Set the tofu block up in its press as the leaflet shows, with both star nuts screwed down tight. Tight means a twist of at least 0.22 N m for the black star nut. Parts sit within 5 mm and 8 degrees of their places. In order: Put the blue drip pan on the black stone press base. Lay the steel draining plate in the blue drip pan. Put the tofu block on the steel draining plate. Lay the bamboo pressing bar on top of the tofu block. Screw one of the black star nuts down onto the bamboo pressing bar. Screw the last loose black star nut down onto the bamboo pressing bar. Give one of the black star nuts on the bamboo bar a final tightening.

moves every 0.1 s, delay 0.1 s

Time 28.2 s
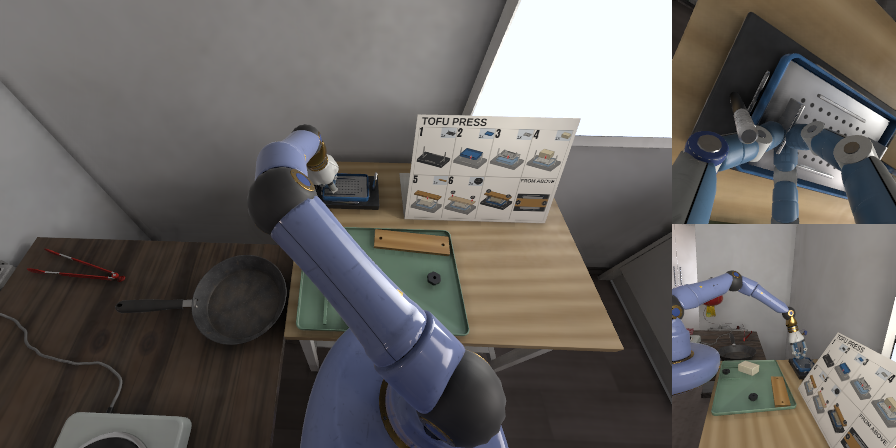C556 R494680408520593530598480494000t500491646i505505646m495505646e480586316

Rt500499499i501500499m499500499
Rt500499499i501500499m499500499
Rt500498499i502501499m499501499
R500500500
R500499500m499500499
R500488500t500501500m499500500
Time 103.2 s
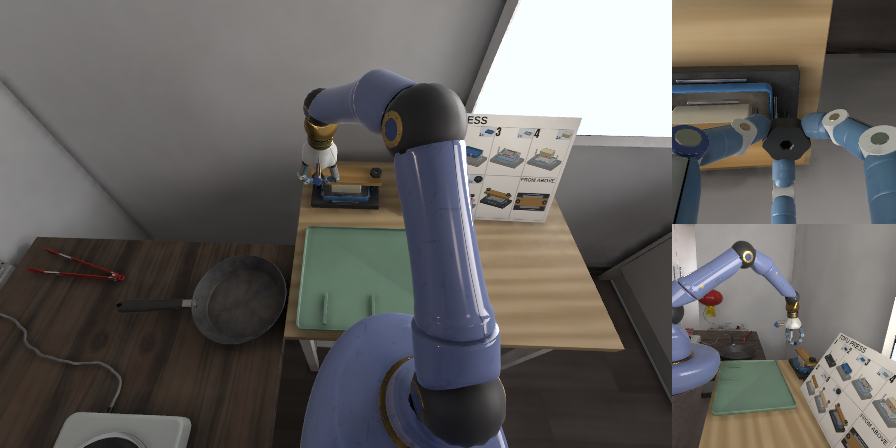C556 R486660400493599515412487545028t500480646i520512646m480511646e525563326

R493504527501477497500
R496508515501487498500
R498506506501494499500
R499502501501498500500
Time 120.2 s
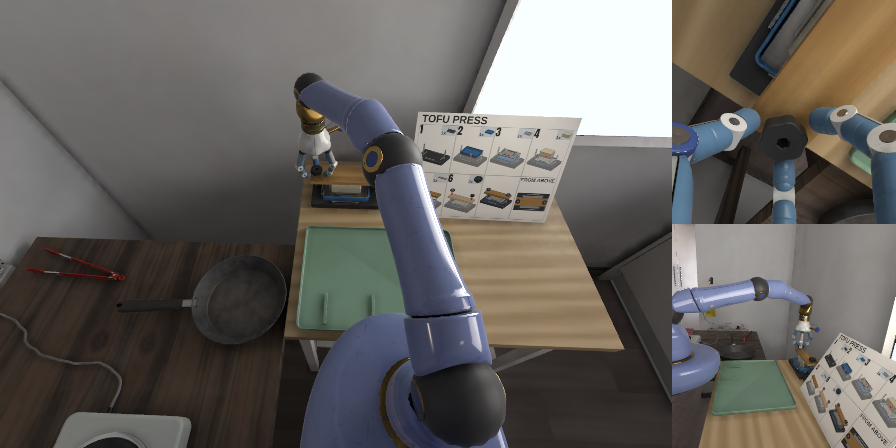C556 R484666411500600499519499402042t500471647i525515647m475514647e522591340

hold
hold
R500499500501504500500t500504500i497499500m502499500
R499498500501509500500t500506500i495497500m504498500
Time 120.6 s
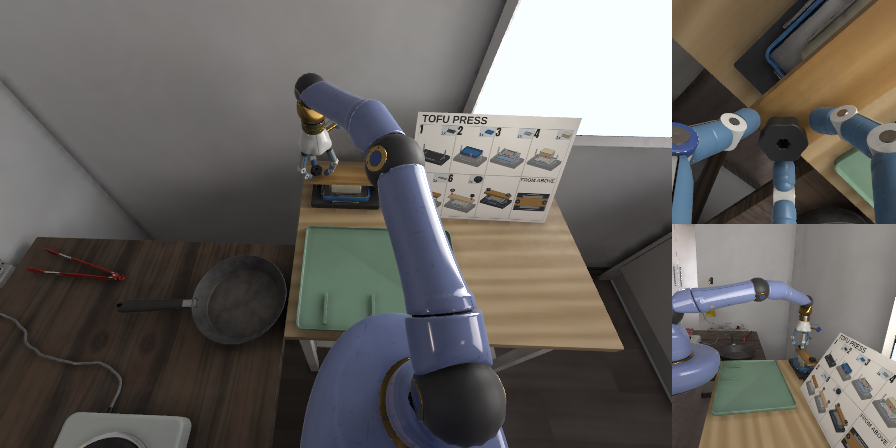C556 R484666411500600500528500404042t500471647i525515647m475514647e522592340

R500499499500517500500t500506500
R500500499500526500500t500506500i495497500m504497500
R500500500500538500500t500501500i495497500m504497500
R500499499500550500500t500500499i498499500m504497500
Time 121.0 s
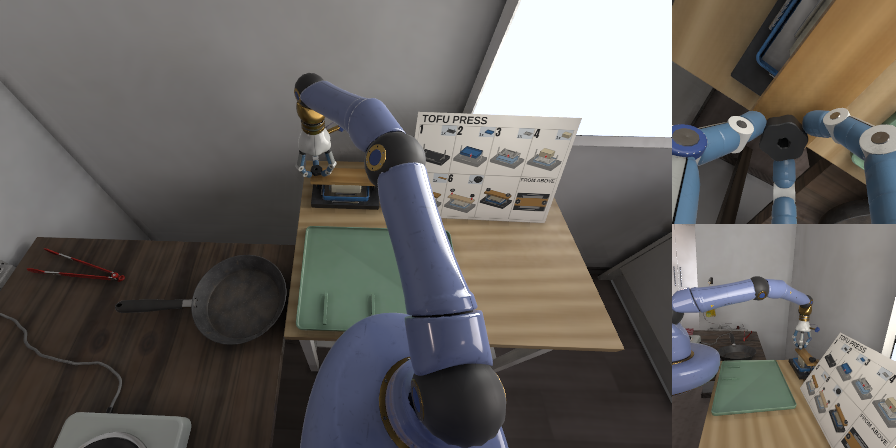C556 R484666411500600501503501400032t500477647i521512647m479512647e522590340

R500499499500555500500t500504499i497499499m501499500
R500500500500555500500t500510497i491496496m507496497
R500500500500555500500t500515494i485493493m513493493
R500499500500556500500t500517493i482490491m516490491
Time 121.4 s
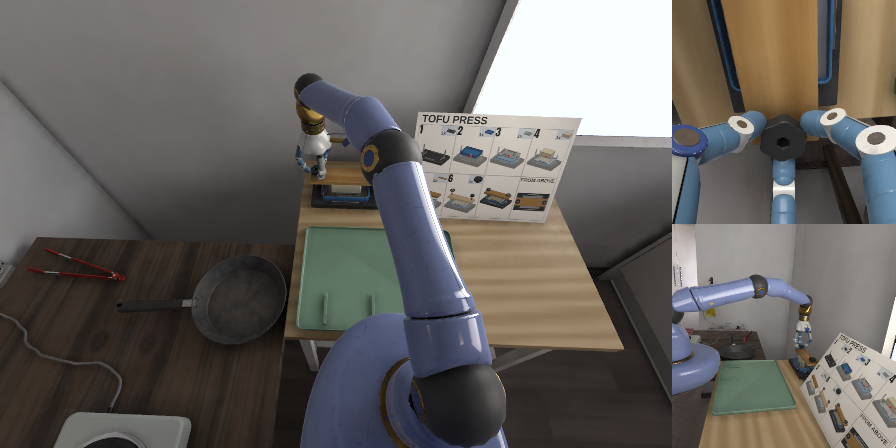C556 R484666411500600501424500435029t500478647i520511647m481512647e519588339

R500499499500556500500t500516493
R500499499500556500500
R500499500500556500500i484490491
R500499500500555500500
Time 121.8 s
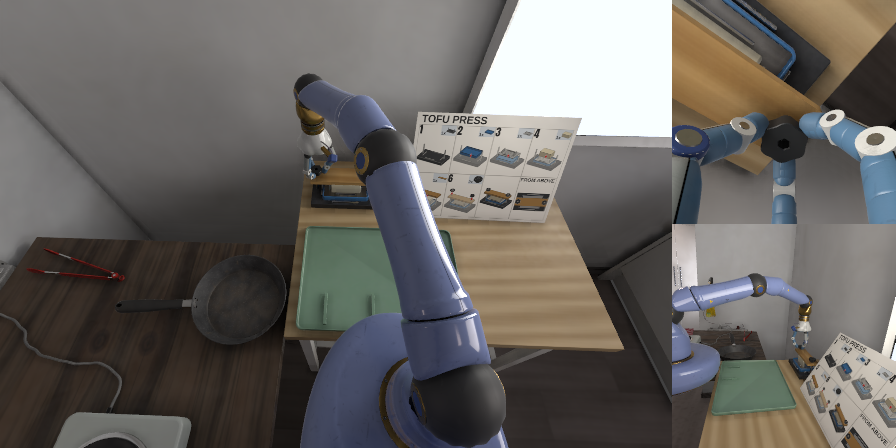C556 R484666411500600501400500505027t500479647i518511647m481511646e517587338

R500499499500555500500
R500499499500555501500
R500499500500556501500
R500499500500556500500
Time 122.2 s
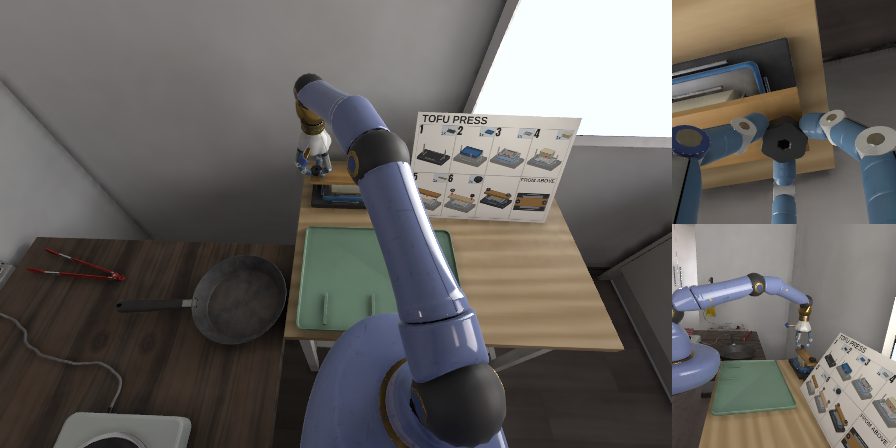C556 R484666411500600500437500578027t500479647i519511647m481512646e515587337

R500499500500556500500
R500499499500555500500
R500499499500556500500t500514494m516489491
R500499500500556500500
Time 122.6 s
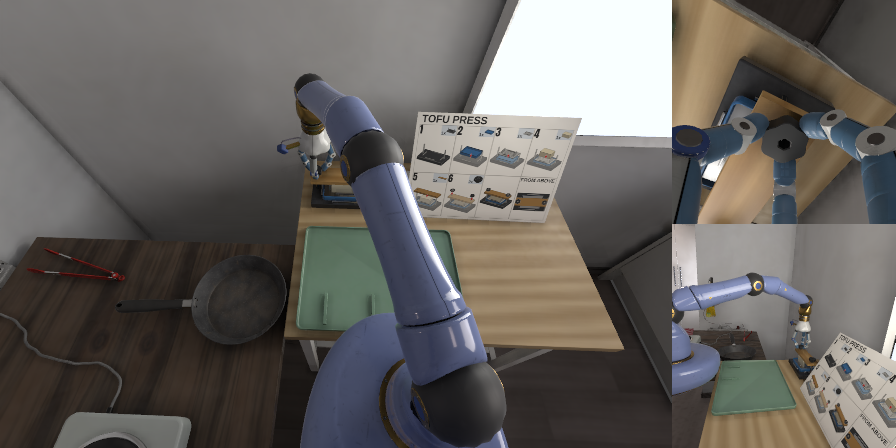C556 R484666411500600500517500599027t500479647i519511647m481512646e512587336

R501499500500556500500e498499498
R500499499501555500500
R500499499501556500500
R500499499500556500500
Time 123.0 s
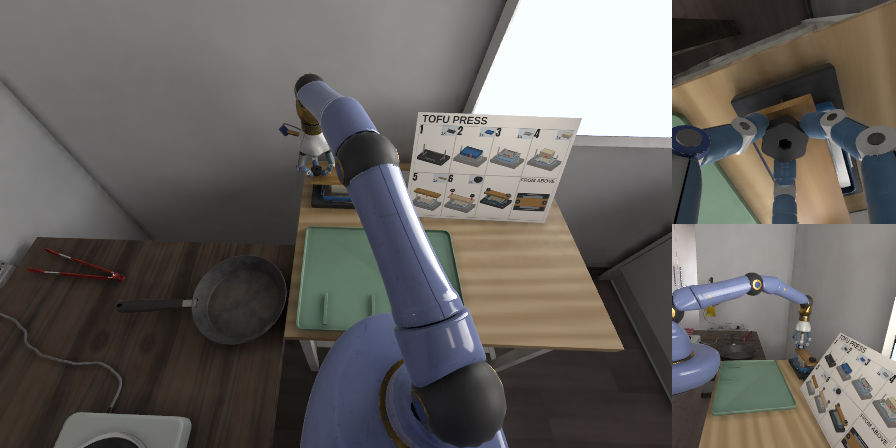C556 R484667411500600500585500552027t500479647i519511647m481512646e510587335

R501499499500555500500
R501499499500555500500m514488492
R500499499500556500500
R500499499500552500500
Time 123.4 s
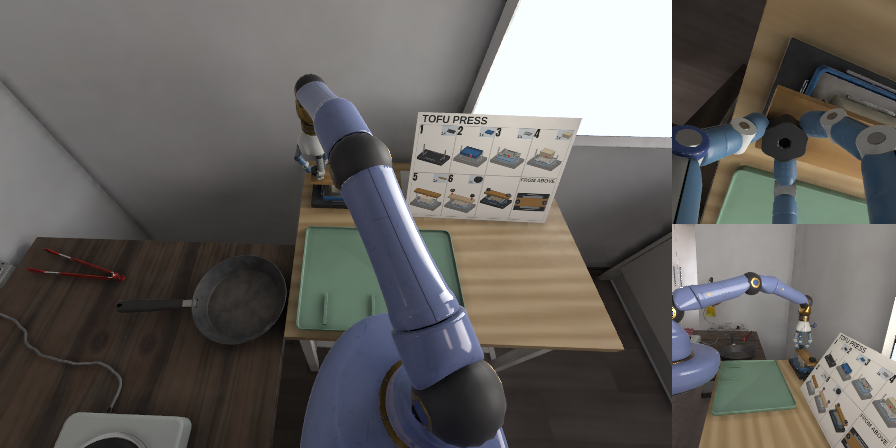C556 R484667411500600501596500471027t500478647i520510647m482511646e508587334

R500498499500532500500
hold
hold
hold
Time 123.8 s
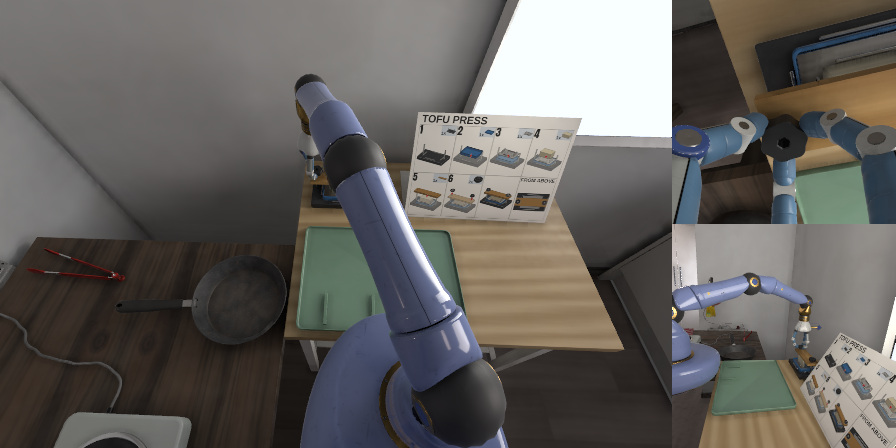C556 R484667411500600501570501428027t500478647i519510647m481511646e506587334

R500499499500495500500t500508497i491495496m507494496
R500499499500487500500t500501500i499500500m501500500
R500499499500469500500t500499500i501500500m499501500
R500499499500451499500t500499500i502500500m499501500
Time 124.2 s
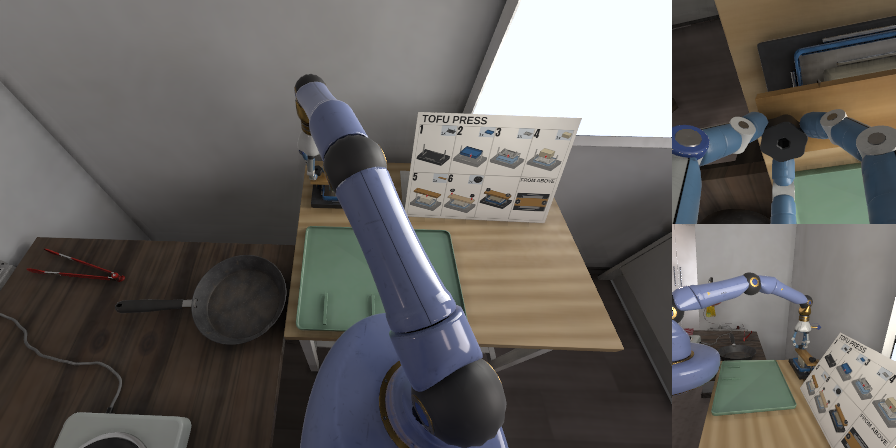C556 R484667411500600501575501434029t500477647i520511647m480511646e506587334

R500499500500443499500t500498500i502500500m498502500
R500500500499442500500t500498499i502500499m498502500
R500500500499442500500t500494499i504502499m496503500
R501500500500443500500t500496499
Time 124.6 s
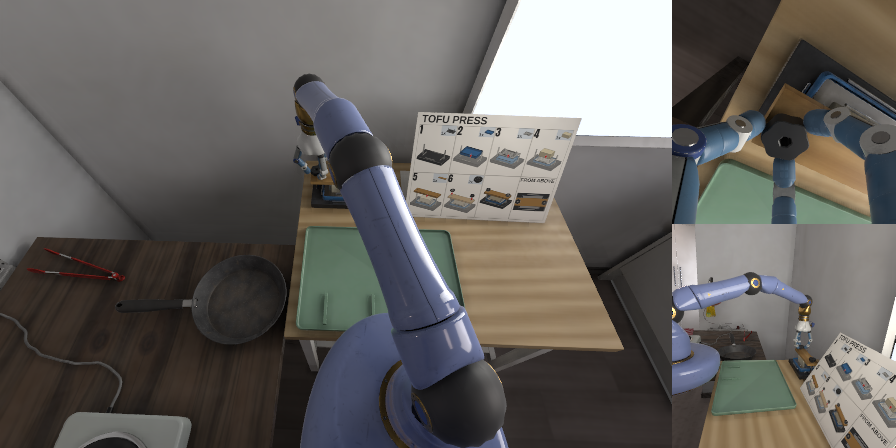C556 R484667411500600500600500509034t500475647i522512647m479513646e508587335

R500500500500443500500i502502500m497501500
R500500500500442500500
R500500500500443500500
R500499500500443500500
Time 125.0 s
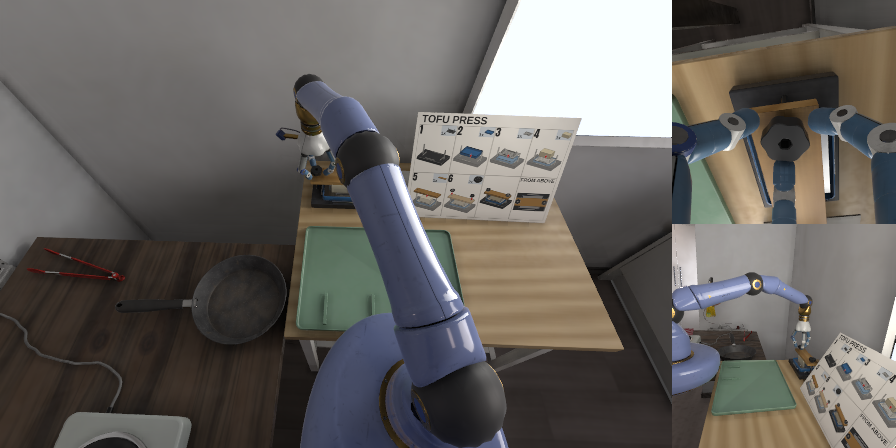C556 R484667411500600501557499582042t500471646i525514646m475514646e511587336

R501499500499443500500
R500500500499443500500
R500500500500443500500
R500500499500443500500
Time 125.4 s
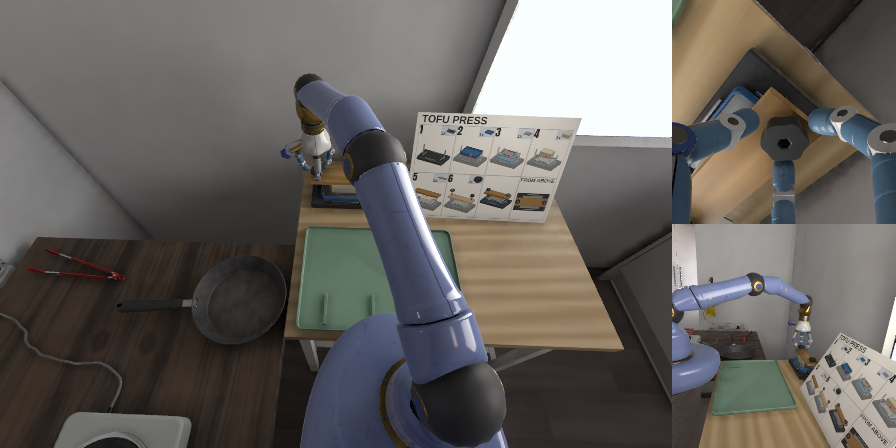C556 R484667411500600500463500593042t500471646i525515646m475514646e514587337

R500500500500443500500
R500500500500442500500
R500500499500443500500
R500500499500443500500
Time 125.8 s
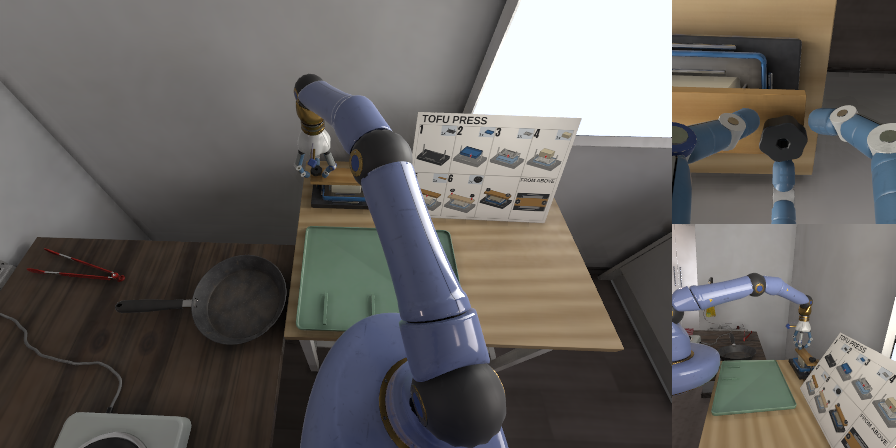C556 R484667411500600501409500541042t500471646i525515646m475514646e517587338

R500500500500443499500
R500500501500443499500
R500500500500443500500
R500500500500442500500
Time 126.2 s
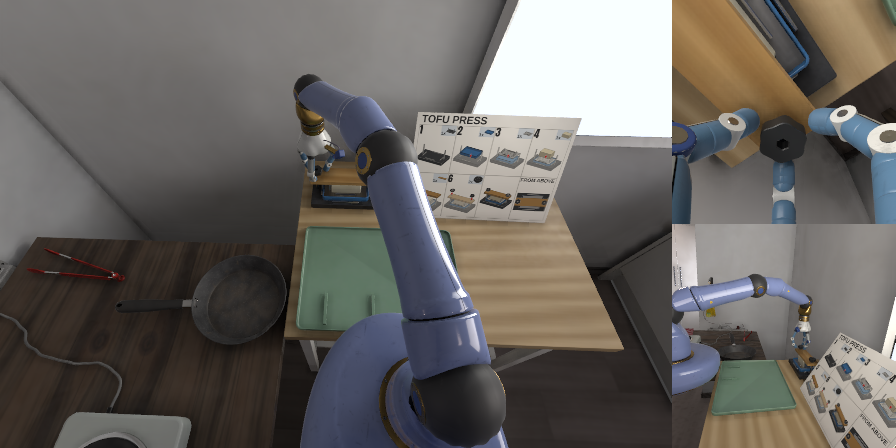C556 R484667411500600501410501457042t500471646i525515646m475514646e519589339

R500500500500443500500
R500500500500443500500
R500500500500442500500
R500500500500447500500
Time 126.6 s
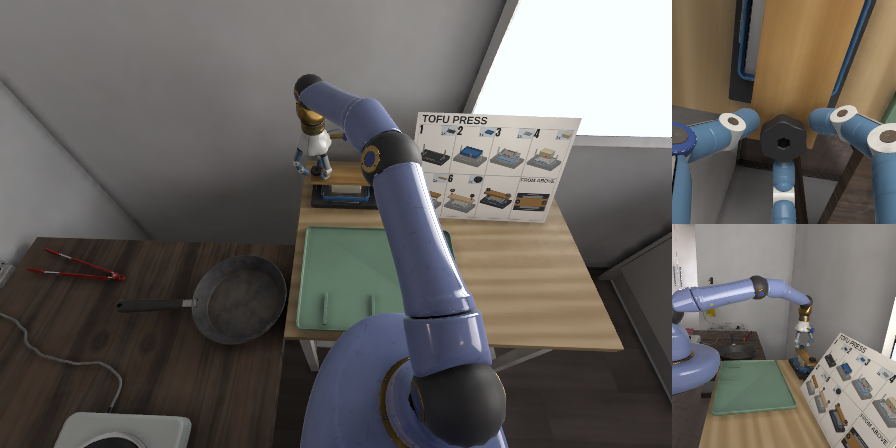C556 R484667411500600500476500403042t500471646i525515646m475514646e521590339

R500500500500468500500
R500500500500489500500
hold
hold
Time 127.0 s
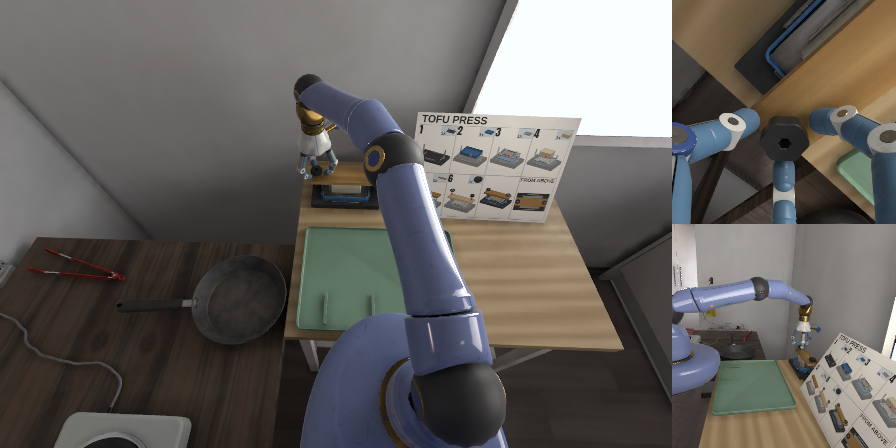C556 R484667411500600500527500404042t500471646i525515646m475514646e522591340

R501499499500505500500t500502500i498499500m502499500
R501499499500510500500t500505500i496498500m504498500
R500499500500517500500e501502501
R500499500500526500500t500505500i496498500m504498500
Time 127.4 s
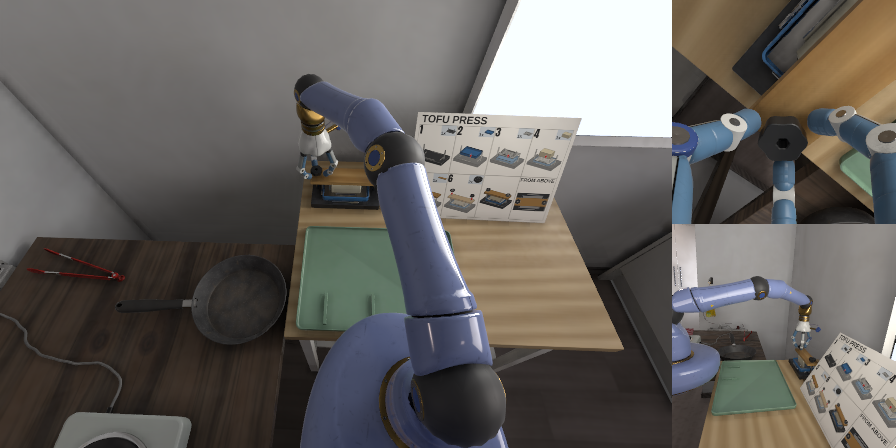C556 R484667411500600500517500401036t500474646i523513646m477513646e522591340

R500500500500539500500t500505500i496497500m504498500
R500500500500550500500t500502500i496497500m504498500
R500500500500554500500i499500500m500499500
R500500500500555500500t500506497i493497497m505496497
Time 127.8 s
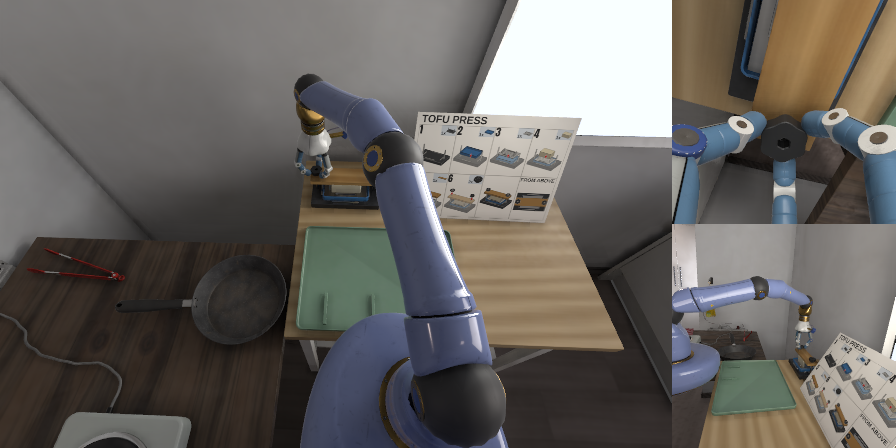C556 R484667411500600500455500411031t500476647i520511647m480512647e521590339

R500500500500556500500t500511495i487494494m512492494
R500500499500555500500t500514494i483491491m516490491
R500499499500556500500m515490492
R500499500500555500500
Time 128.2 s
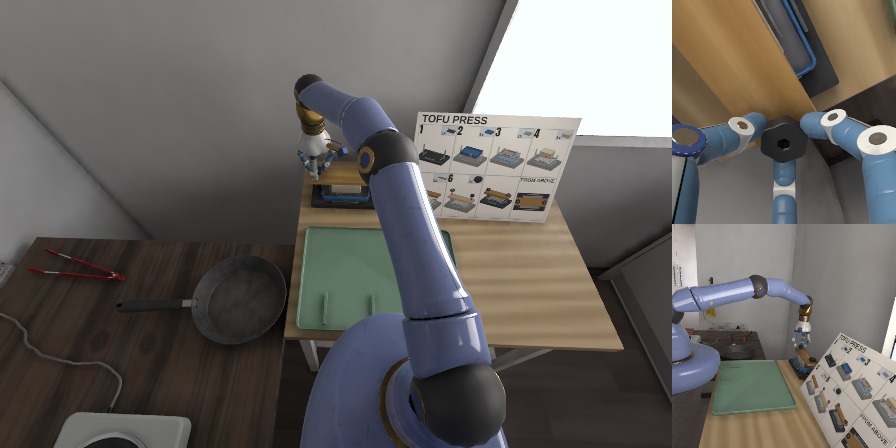C556 R484667411500600500406500465028t500478646i519511646m481511646e519589339

R500499500500556500500
R500499500500556500500i485491492
R500499500500556500500
R500499500500556500500
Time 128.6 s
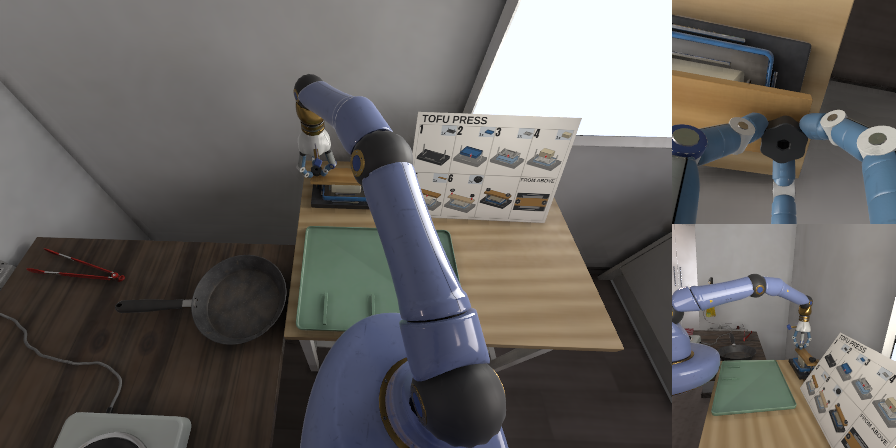C556 R484667411500600500417500556028t500478646i519511646m481511646e516588338

R500499500500555500500
R500499500500555500500
R500499500500555500500
R500499499500556500500
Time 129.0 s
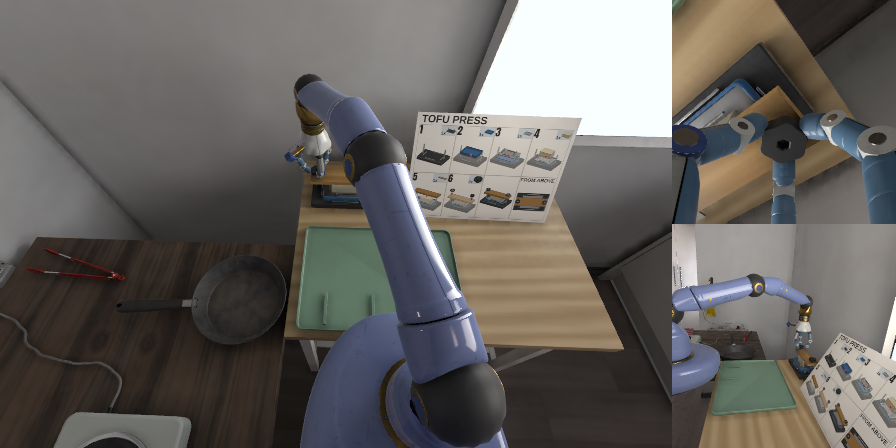C556 R484667411500600500486500599028t500478646i519511646m481511646e513588337

R500499499500556500500
R500499499500556500500
R500499500501555500500
R500499500501555500500
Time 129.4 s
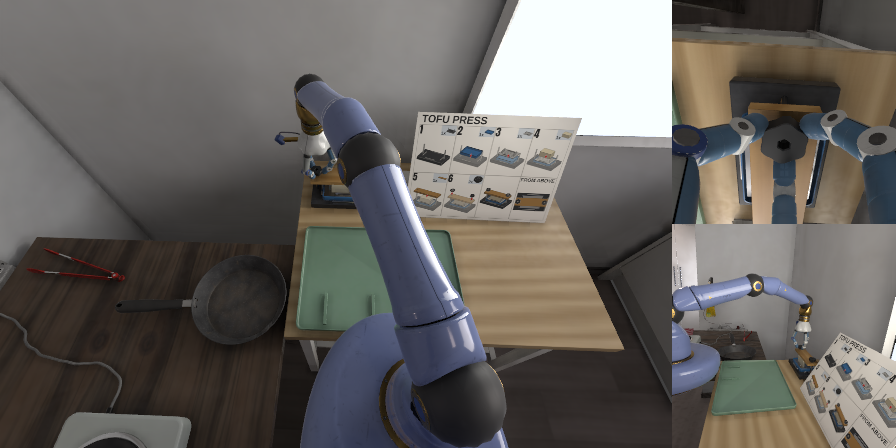C556 R484667411500600500565500576028t500478646i519511646m481511646e510587336

R500499499500556500500
R500499500500556500500
R500499500500555500500
R500499499500555500500
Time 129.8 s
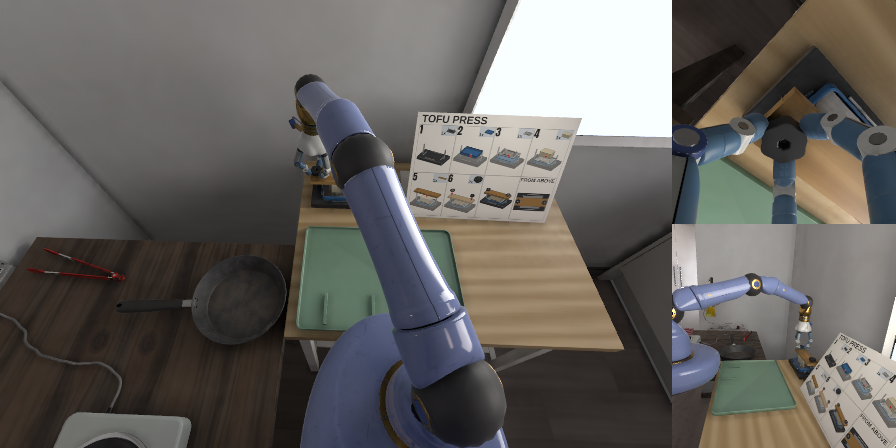C556 R484667411500600500599500511028t500478646i519511646m481511646e508588335

R500499499500556500500
R500499499500552499500
R500499500500532499500
R500499500500511500500
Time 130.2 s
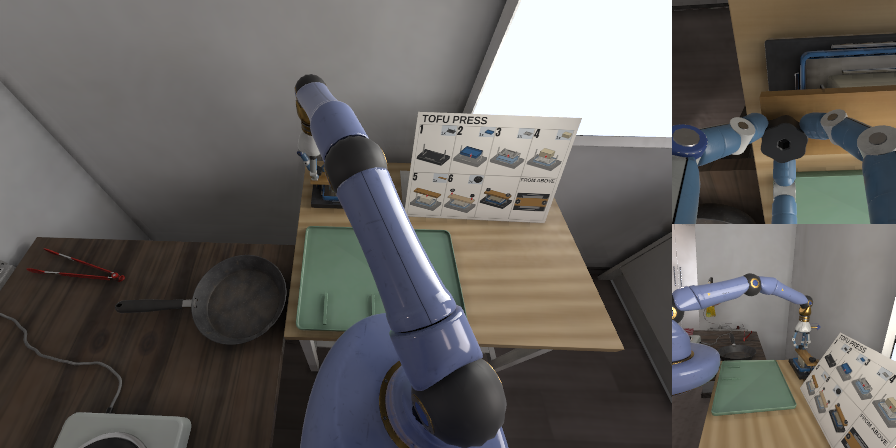C556 R484667411500600500576500435028t500478646i519511646m481511646e506588334

hold
R500499499500500500500
hold
R500499500500499500500t500509496i488493494m511493494
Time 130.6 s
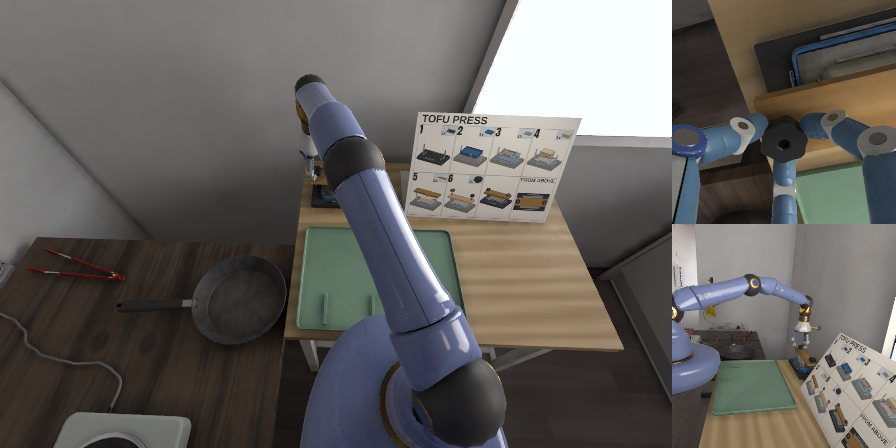C556 R484667411500600500569500428028t500478646i519511646m481511646e506588334

R500499500500495500500t500503499i496498499m504497499
R500499499500488500500t500499500i501500500m499500500
R500499499500469500500t500499500i501500500m499501500
R500499500500451500500t500498500i502500500m499502500
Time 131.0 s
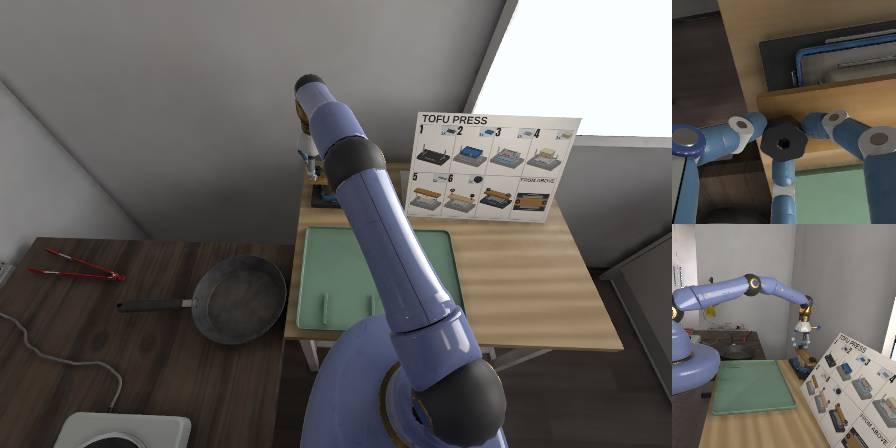C556 R484667411500600500580500439031t500477646i520513647m480511646e506588334

R500500500500444500500t500498500i502500500m498502500
R500500500500443500500t500496500i503501500m497503500
R500500500500442500500m497502500
R501500500500442500500
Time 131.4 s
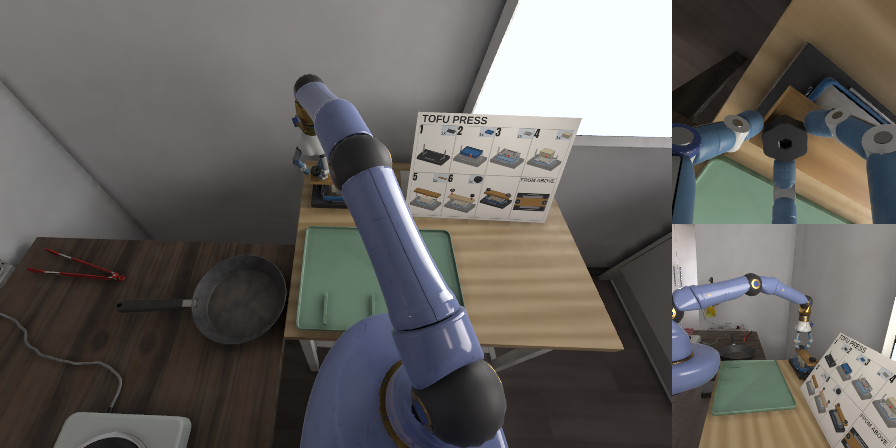C556 R484667411500600500595500530038t500473647i523513647m477514646e509587335

R501500500500443500500t500499500i502501500
R500499500499443500500t500499500m499500500
R500499500499443500500e510503504
R500500499500443500500m499500500
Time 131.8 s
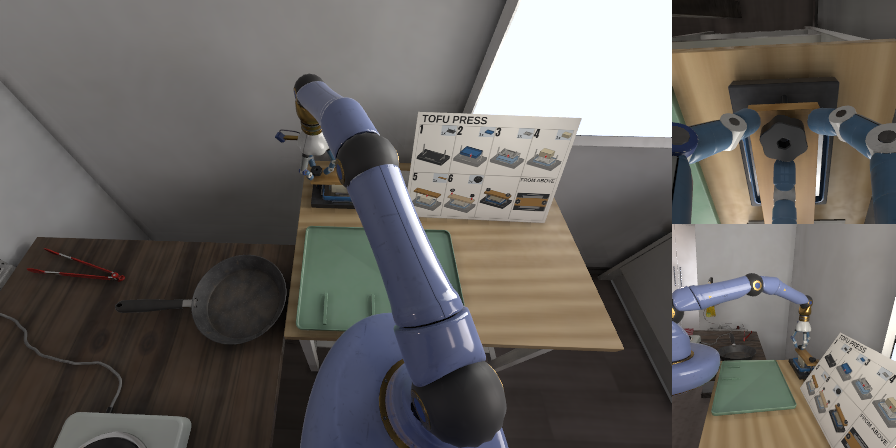C556 R484667411500600500548500588041t500471647i525514647m476514646e511588336

R501500500500443501500
R500500500499442500500
R500500500500442500500
R500500499500443500500
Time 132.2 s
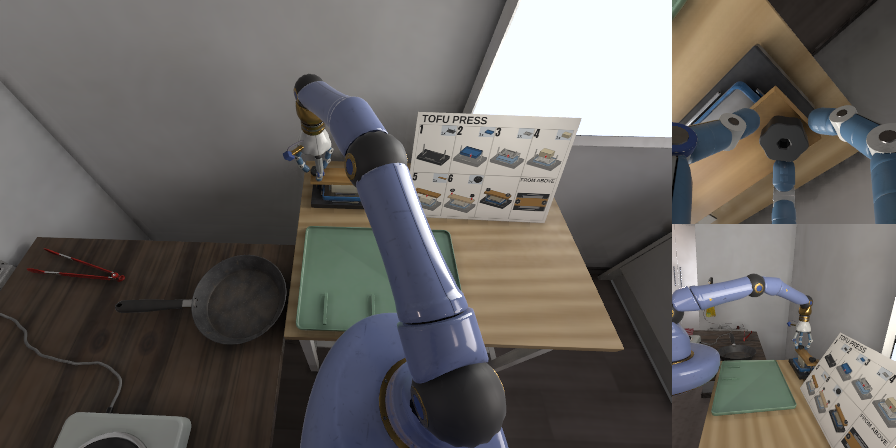C556 R484667411500600500453500588042t500471647i525514647m475514646e515588337

R500499499500443500500
R500500500499443500500
R500500500499442500500
R500500500500442500500
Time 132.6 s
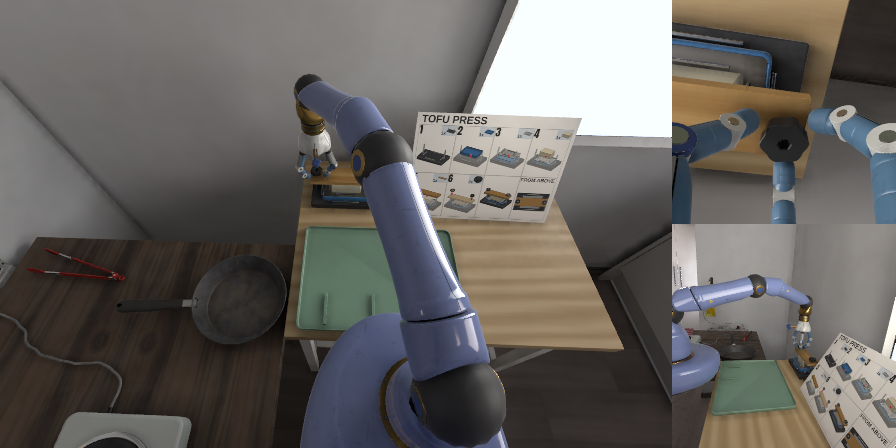C556 R484667411500600500405500531042t500471647i525514647m475514646e517588338

R500500500500442501500
R500500500500443501500
R500500500500443500500
R500500499500442500500
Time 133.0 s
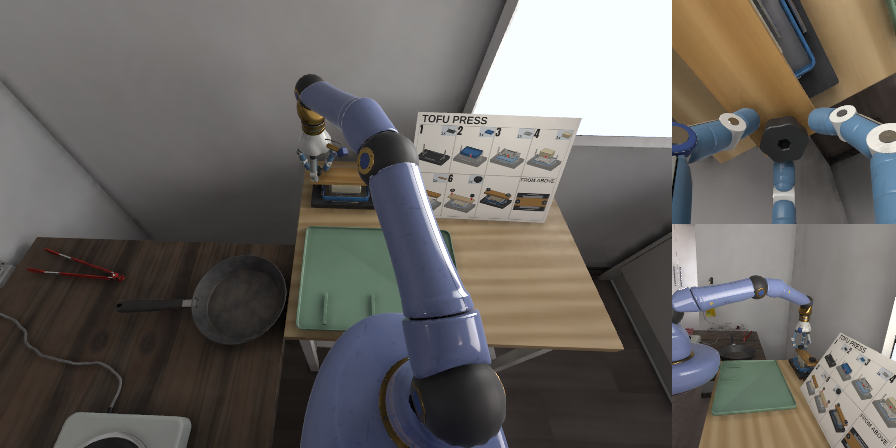C556 R484667411500600500422500438042t500471647i525514647m475514646e520590339

R500500500500442500500
R500499500500442500500
R500499500500443500500
R500500500500447501500
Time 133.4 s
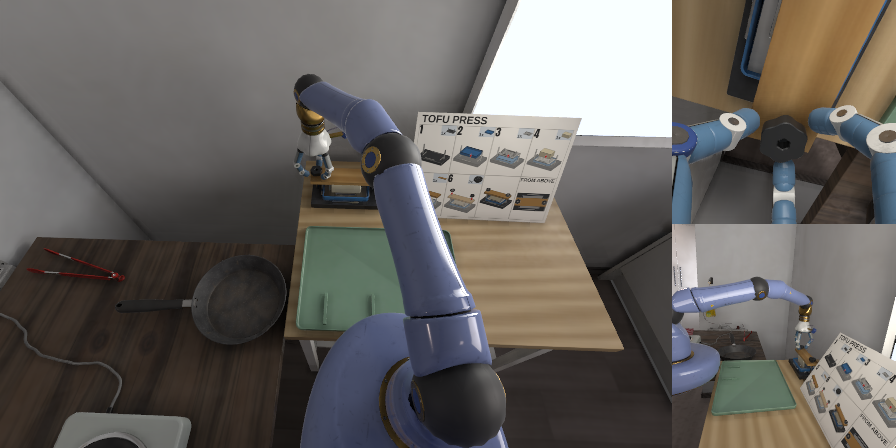C556 R484667411500600500487500401042t500471647i525514647m475514646e521591340

R500500500500467501500
R500500500500488500500
hold
hold
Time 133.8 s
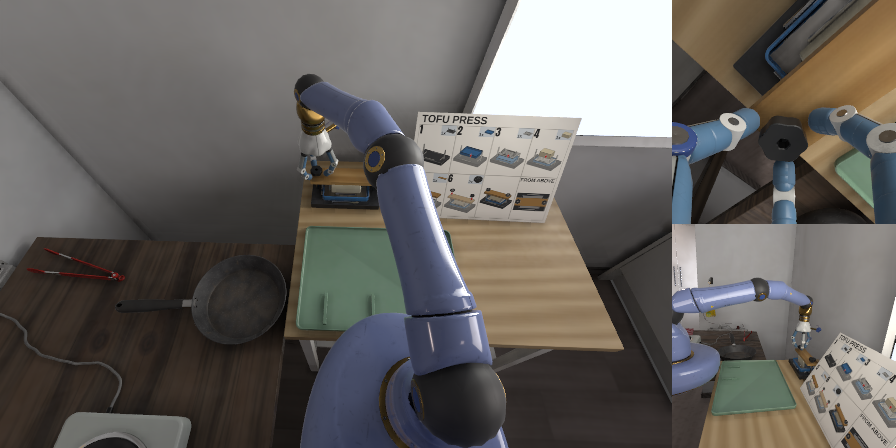C556 R484667411500600500528500404042t500471647i525514647m475514646e522592340

R500499500501504500500t500503500i497499500m502499500
R500499500501509500500t500505500i495497500m504498500
R500499500500517500500t500505500
R500500500500525500500t500505500i495497500m504498500
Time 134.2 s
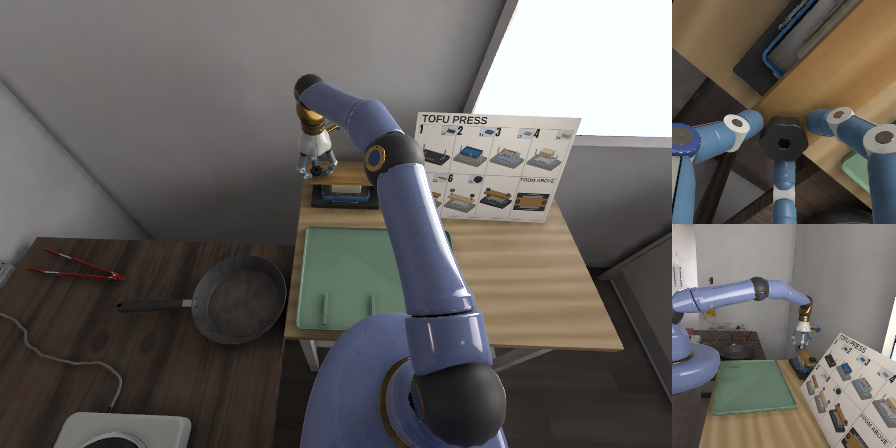C556 R484667411500600500518500402035t500475647i522513647m477513647e522591340

R500500500500537500500t500505500i495497500m504497500
R500499499500546500500t500501500i500500499m504497500
R500499500500550500500t500502500i498499499m501499500
R500499500500551500500t500510496i487494494m510494495
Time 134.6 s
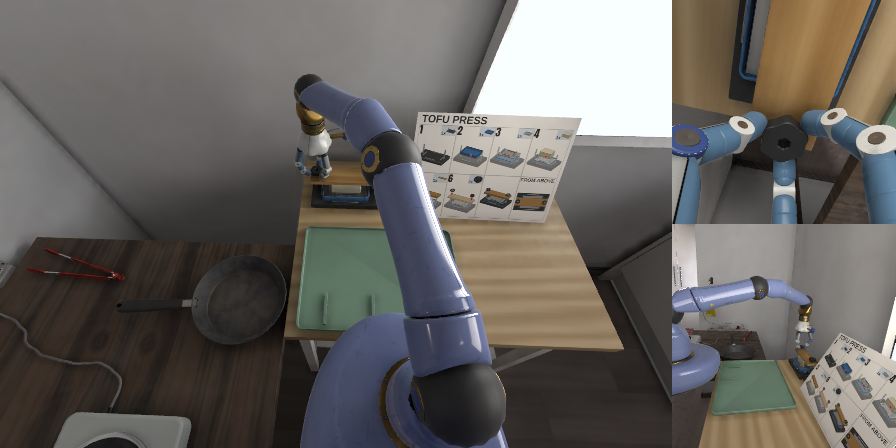C556 R484667411500600500451500413031t500477647i521511647m480512647e520590339

R500500500500551500500t500518491i477488488m519488488
R500500499500550500500t500523488i471485483m526484483
R500499499500551500500m525485484e499498499
R500499500500551500500t500521489i473485483
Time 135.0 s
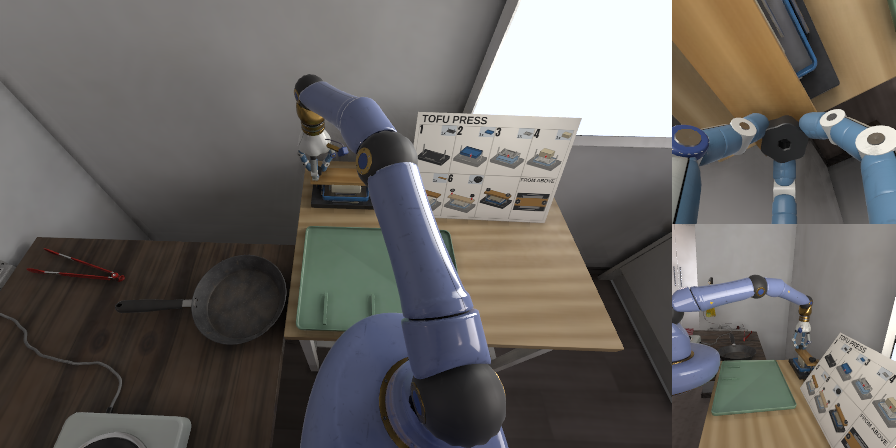C556 R484667411500600500407500463027t500479646i519511646m481511646e519589339

R500499500500551500500
R500498500500550500500
R500498500500542500500
R500498500501534500500
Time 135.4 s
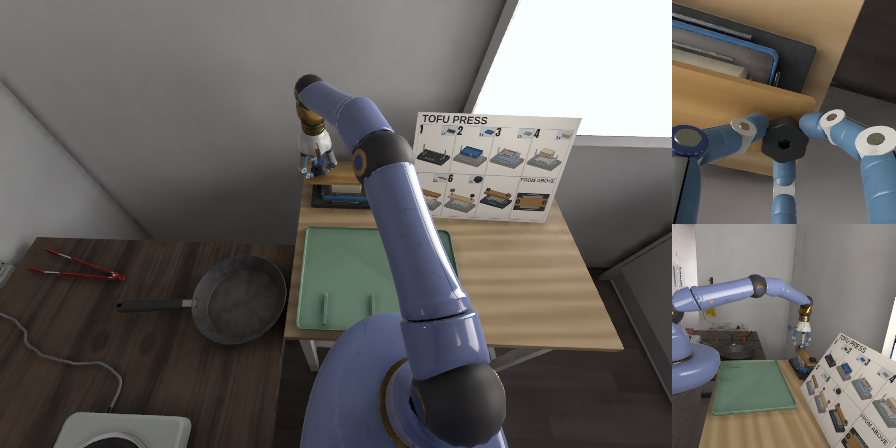C556 R484667411500600500407500536027t500479646i518511646m481511646e517589338

R500498500501531500500
R500498500500531500500
R500498500500531500500
R500498500500530500500
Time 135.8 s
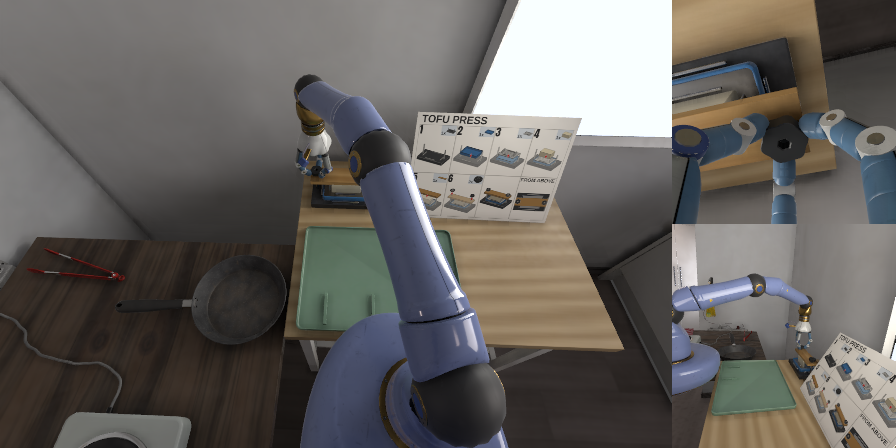C556 R484667411500600500434500575027t500479646i519511646m481511646e516588337

R500498500500530501500
R500498500500530500500
R500498500500530500500
R500498500500530500500
